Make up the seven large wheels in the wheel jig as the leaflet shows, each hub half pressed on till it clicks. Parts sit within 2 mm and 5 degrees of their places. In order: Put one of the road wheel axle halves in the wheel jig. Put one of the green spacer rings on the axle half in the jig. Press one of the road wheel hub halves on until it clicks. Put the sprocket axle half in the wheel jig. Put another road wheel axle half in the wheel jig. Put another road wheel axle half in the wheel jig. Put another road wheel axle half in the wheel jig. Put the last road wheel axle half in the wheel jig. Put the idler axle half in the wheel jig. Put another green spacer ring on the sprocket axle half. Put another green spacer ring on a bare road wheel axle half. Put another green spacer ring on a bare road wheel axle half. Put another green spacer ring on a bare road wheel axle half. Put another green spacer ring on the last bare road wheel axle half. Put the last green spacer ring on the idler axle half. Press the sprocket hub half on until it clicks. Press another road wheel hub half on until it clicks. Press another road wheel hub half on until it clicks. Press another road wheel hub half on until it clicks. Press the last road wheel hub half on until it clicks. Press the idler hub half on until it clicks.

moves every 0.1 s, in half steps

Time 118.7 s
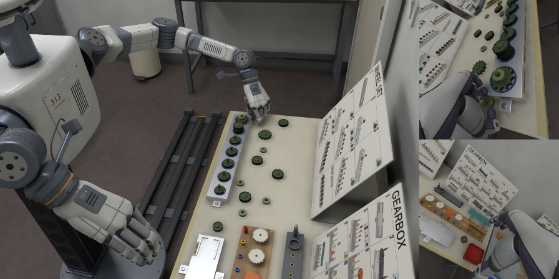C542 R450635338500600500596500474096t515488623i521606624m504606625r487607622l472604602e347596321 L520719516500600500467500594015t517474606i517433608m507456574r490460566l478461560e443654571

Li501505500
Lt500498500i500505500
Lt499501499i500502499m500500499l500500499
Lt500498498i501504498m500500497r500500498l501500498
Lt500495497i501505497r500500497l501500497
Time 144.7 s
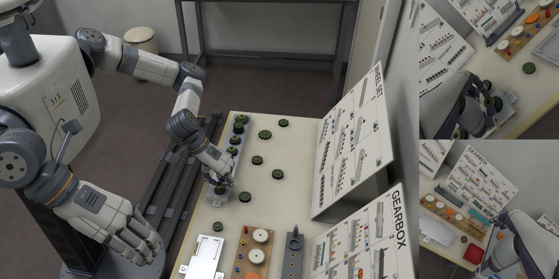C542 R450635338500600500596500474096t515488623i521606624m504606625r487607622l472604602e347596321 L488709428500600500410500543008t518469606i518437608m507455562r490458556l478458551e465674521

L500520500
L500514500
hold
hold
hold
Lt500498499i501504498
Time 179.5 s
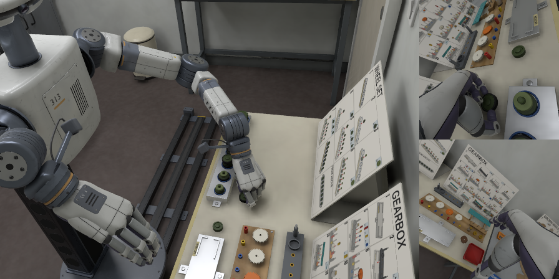C542 R450635338500600500596500474096t515488623i521606624m504606625r487607622l472604602e347596321 L506719423500600500466500594020t516478606i517430607m507456574r490460566l479461559e469668522

Lt500502500i500501500
Lt500498500i501503499m500500498r500500498l500500499
Lt500494498i501506497m500500497r500500497l501500497
Lt500492498i501507497m500500497r500500497
L501498502t501491498i501510497m500500497r500500497l501499497
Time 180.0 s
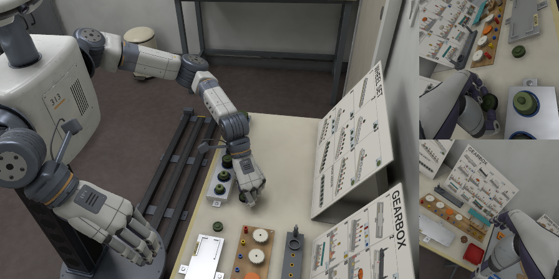C542 R450635338500600500596500474096t515488623i521606624m504606625r487607622l472604602e347596321 L506719423500600500466500594018t516477606i517431607m507456571r490460563l479461557e469668522

L501482502m500500497r500500497
L496464506500498500500m500500497r500500497l500500498
L479442521500490500500m500500497r500500497l500500498
L463432543500482500500
L449446560500474500500t500491496m500500497r500499497l500499498
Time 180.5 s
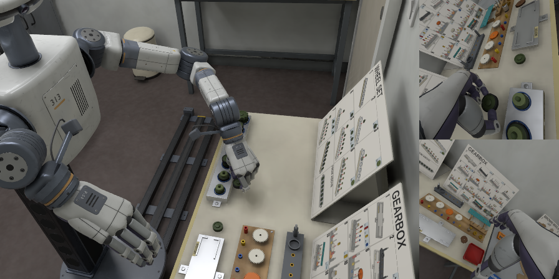C542 R450635338500600500596500474096t515488623i521606624m504606625r487607622l472604602e347596321 L501706430500600500458500591018t517477607i517432608m507456567r490460559l479460553e469664529

L441470571500470500500
L449494560500474500500m500500497l500499498
L467506541501482502500m500499498r499499499
L484508517501492502500
hold
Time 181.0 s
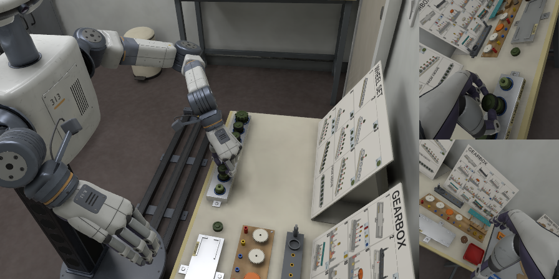C542 R450635338500600500596500474096t515488623i521606624m504606625r487607622l472604602e347596321 L492705441500600500443500582018t517477607i517432608m507455563r490459557l478459551e463664542

Lr500498499
L500500500
hold
L500502500
L500508500
L500512500
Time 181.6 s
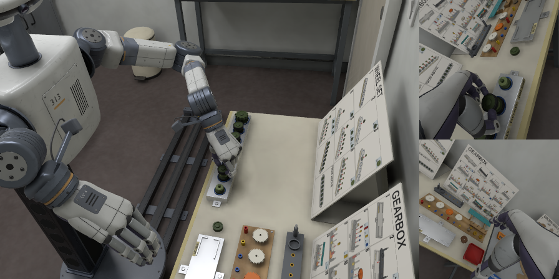C542 R450635338500600500596500474096t515488623i521606624m504606625r487607622l472604602e347596321 L492706441500600500443500582018t517477607i517432608m507455563r490457556l478459551e463665542

L500514500
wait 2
L500500500
hold
L500502500t500489495i502512495
L500510500t501482492i504518491r500500501e501498502
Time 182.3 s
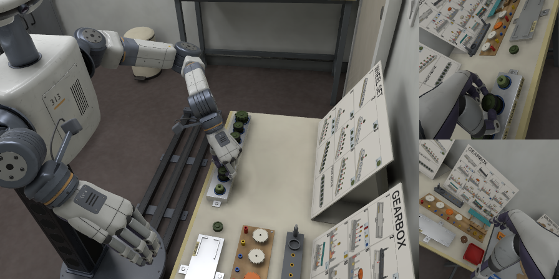C542 R450635338500600500596500474096t515488623i521606624m504606625r487607622l472604602e347596321 L492708441500600500444500583018t517477607i517432608m507455563r490457556l478459551e462665542

L498518501t501480491i504520490
L499522503t501478491i503522489r499500500
L499530503r500500499
L499530503t502479492
hold
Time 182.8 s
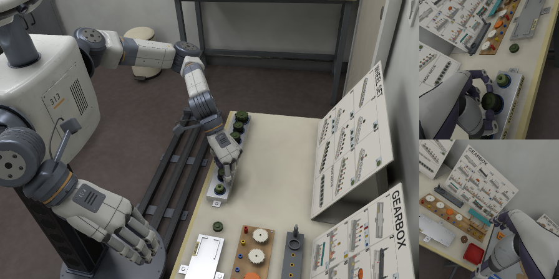C542 R449634339500600500596500474096t515488623i521606624m504606625r487607622l472604602e347596321 L492710441501600499443501582017t513476605i529433607m507455563r490457556l478459551e462666543

Li492519491
hold
L498522501t505485495i493518491
L502512504t502495499i500507498
L502502504t499501499i508502499
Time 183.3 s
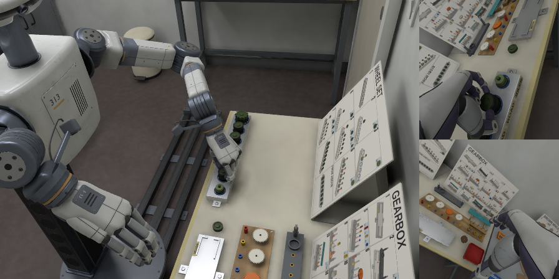C542 R449635338500600500596500474096t515488623i521606624m504606625r487607622l472604602e347596321 L491710441500600500444500583017t514475606i522431608m507455563r490457556l478459551e462666543

L502500504t498504501i509499500
Lt498506501i506497500
Lt499505500
Lt501502499i497495500m500501503r500501502l500501501
Lt503500499i492496500m500501507r500501504l500501503
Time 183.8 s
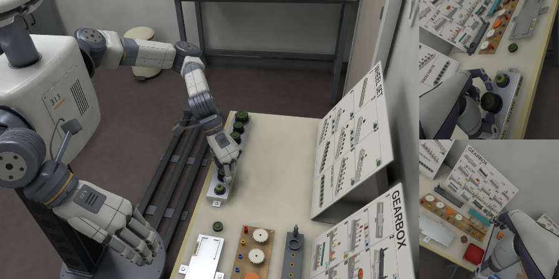C542 R450635338500600500596500474096t515488623i521606624m504606625r487607622l472604602e347596321 L491710441500600500444500583025t512481606i528426608m507456565r490458557l478459552e462665543

L502498499t503500500i491497500m500502507l501502504
L499486498t503500501i493499500m500500506r500501506l501501505
L498476492500498500500i495500500m500500504
L495472471500494500500i496500499m500499503r500501504l500500503
L492478448500490500500t501497500i498504500r500501503l500500503
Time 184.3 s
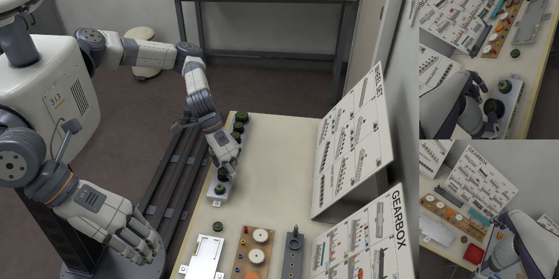C542 R450635338500600500596500474096t515488623i521606624m504606625r487607622l472604602e347596321 L491705437500600500441500581026t516481607i517425607m507456573r490459564l479461558e464665540

L489494423500486500500t501496499i499504499r500500501l500500502
L488514408500484500500t501497500i500502500r500500501
L485522401500484500500t500496499i500504499m500500499r500500499l500500499e514526397
L485524401500482500500t500500501i500500501m500500501r500500501l501500500e509520395
L486522402499482498500t500501500l500500501
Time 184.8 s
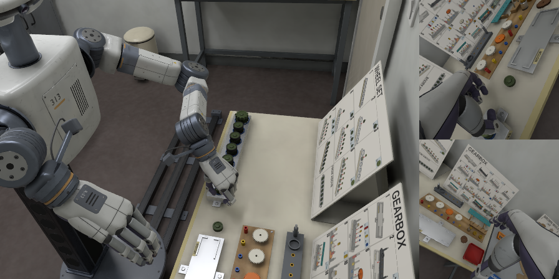C542 R450635338500600500596500474096t515488623i521606624m504606625r487607622l472604602e347596321 L488709413499600500430499571019t517477607i517429608m507456574r490460566l479461559e468670516

L486522409499484498500l500500501
L487516428499488498500i500499500
L492510453500492500500
L497504477500496500500
hold
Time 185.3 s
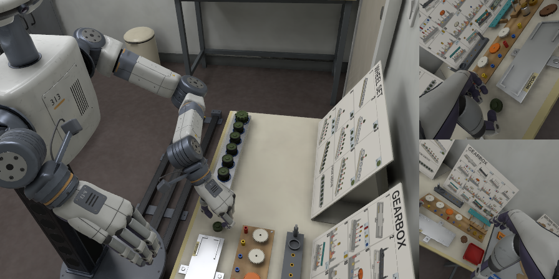C542 R450635338500600500596500474096t515488623i521606624m504606625r487607622l472604602e347596321 L486712399499600500424499565021t517478606i517428608m507456575r490460566l479461560e467674498

hold
hold
L500512500
L498524501
L498530501
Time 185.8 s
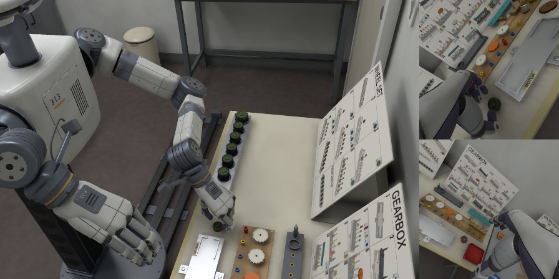C542 R450635338500600500596500474096t515488623i521606624m504606625r487607622l472604602e347596321 L486715399500600500424500565021t517478606i517428608m507456575r490460566l479461560e466675498

L500528500
L500522500
L500512500t501495500i501505500
hold
L500502500i500505500
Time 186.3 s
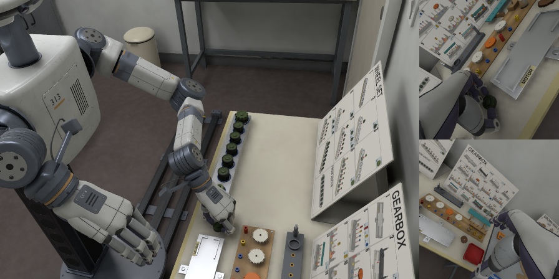C542 R450635338500600500596500474096t515488623i521606624m504606625r487607622l472604602e347596321 L486719399500600500424500565015t517474606i518432608m507456575r490460566l479461560e465677499

Li500505500
Lt499502500i500502499
Lt500498499i501504498m500500498r500500498l500500498
Lt500494497i501507496m500500497r500500497l501500497
Lt500492497i501507497m500500497
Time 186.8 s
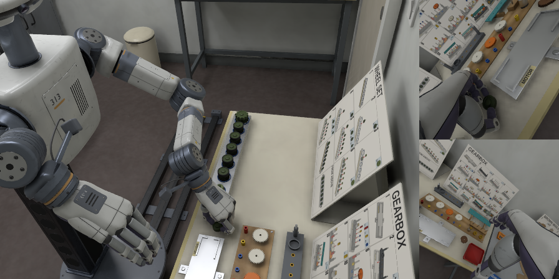C542 R450635338500600500596500474096t515488623i521606624m504606625r487607622l472604602e347596321 L486719399500600500424500565013t517474606i517434607m507456572r490460564l479461558e465677499

L500498500t501491497i502510497m500500497r500500497l501499497
L501488502m500500497r500500497
L501474506i502510496m500500497r500500497l500500498e510486506
L502458526m500500497r500500497l500500498e516480523
L503450547e517478543
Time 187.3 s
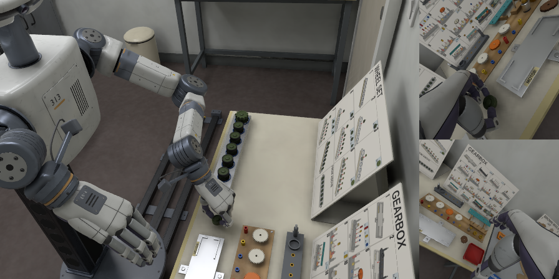C542 R450635338500600500596500474096t515488623i521606624m504606625r487607622l472604602e347596321 L486712403500600500424500565013t518473607i518435608m507456568r491460560l479460554e467674501

L507448568t500491496m500500497r500499497l500499498e513480563
L509454582e509480578
L507474588500500500500m500500497l500499498e501486584
L507492583r499499499e493492581
L506502566e490494565
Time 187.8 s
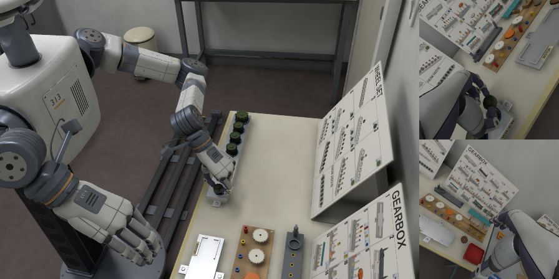C542 R450635338500600500596500474096t515488623i521606624m504606625r487607622l472604602e347596321 L488705424500600500424500565013t518473607i518435608m507456564r490458557l479459551e468670521

L503504543m500499499r499499499l500499499
L503502519
hold
L500500500
hold
hold
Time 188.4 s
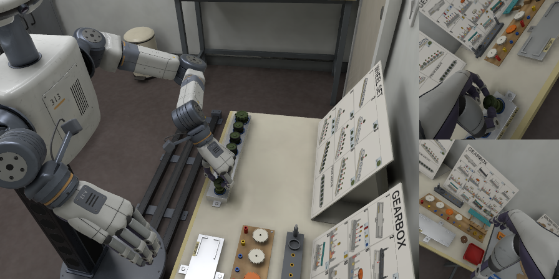C542 R450635338500600500596500474096t515488623i521606624m504606625r487607622l472604602e347596321 L488705428500600500424500565013t518473607i518435608m507455563r490458556l478458551e467670526

L501504502
L503508501
L503512501
L500514500
hold
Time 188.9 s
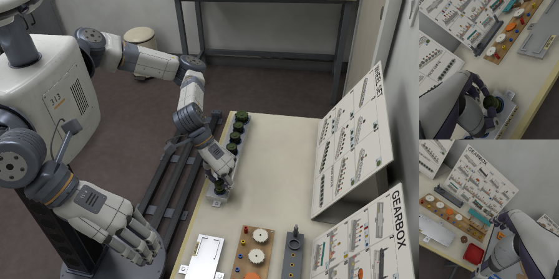C542 R450635338500600500596500474096t515488623i521606624m504606625r487607622l472604602e347596321 L488708428500600500424500565013t518473607i518435608m507455563r490458556l478458551e466671527

hold
L500500500
hold
L500502500t500489496i502512494r500499500
L500508500t501483492i503518490l500501501
L500516500t501480491i503520488
L499522503t501479490i502522487
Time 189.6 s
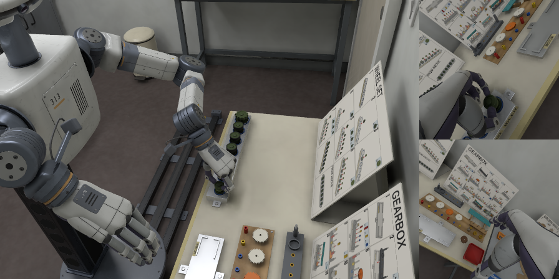C542 R449635338500600500596500474096t515488623i521606624m504606625r487607622l472604602e347596321 L488708428501600499424501565013t518473606i520434608m507455563r490457556l478459551e466671527

L497530504l501500500
L499532503
L499528503
hold
hold
L499514503t501489496i501512495
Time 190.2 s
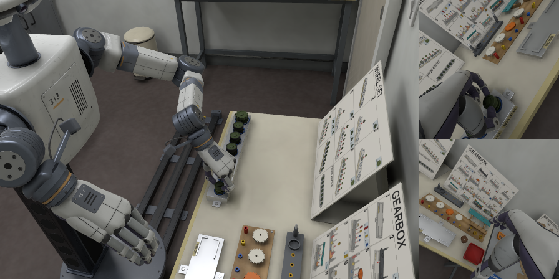C542 R449635338500600500596500474096t515488623i521606624m504606625r487607622l472604602e347596321 L488709428501600499424502565013t518473606i519434608m507455563r490457556l478459551e465672527

L499502503t500500501i500501500
L499500503t500502500i500498500
Lt499505500i500496500
Lt499505500i500496500
Lt500503500i500497500
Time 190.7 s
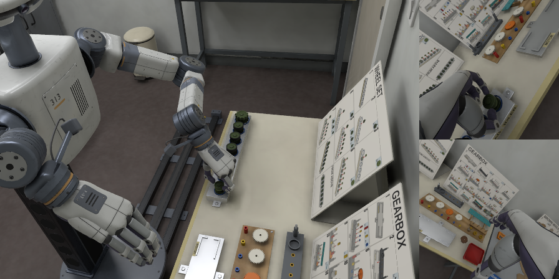C542 R450635338500600500596500474096t515488623i521606624m504606625r487607622l472604602e347596321 L488709428500600500424500565020t517477606i519431608m507455563r490457556l478459551e465672527

Li499497500m500501504r500501502l500501501
L502498499t499500500i498498500m500500506r500503504l500502505
L500488500t499500500m500500506r500502506
L499474503m500500506r500501503
L502456513m500501505r500500502l501500502
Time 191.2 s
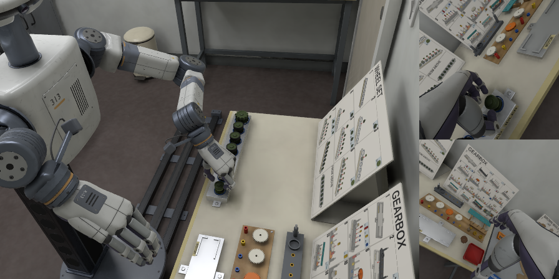C542 R450635338500600500596500474096t515488623i521606624m504606625r487607622l472604602e347596321 L488706428500600500424500565022t517478606i517428608m507456570r490460562l478461556e466671527

L505444529500502500500t500504501i499494500r500500502
L508440552500506500500t498511506i498490505l501500502e505458551
L509440573500508500500m500500501r500500502l500500502
L510440584501510502500t499506504r500500502
L511438586501510502500r500500502l500500501
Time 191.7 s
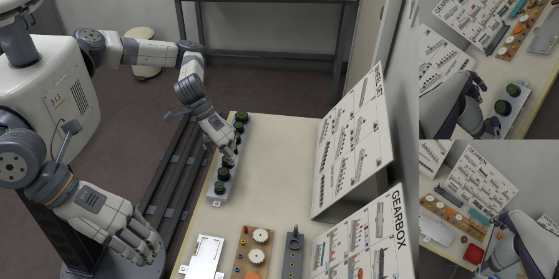C542 R450635338500600500596500474096t515488623i521606624m504606625r487607622l472604602e347596321 L490691443500600500428500569037t515489612i515418613m507456574r490460565l478461559e465661541

L511438586500510500500
L511440586500508500500
L511440586501508502500
L514440587501510502500
L514438587500510500500
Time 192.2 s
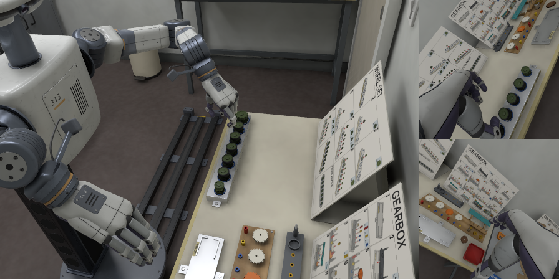C542 R450635338500600500596500474096t515488623i521606624m504606625r487607622l472604602e347596321 L493675466500600500434500575037t515489612i515418613m507456574r490460566l478461559e456649562

L511442586500510500500
L511446586500510500500
L512452588501508502500
L512456588501508502500
L511458581500508500500
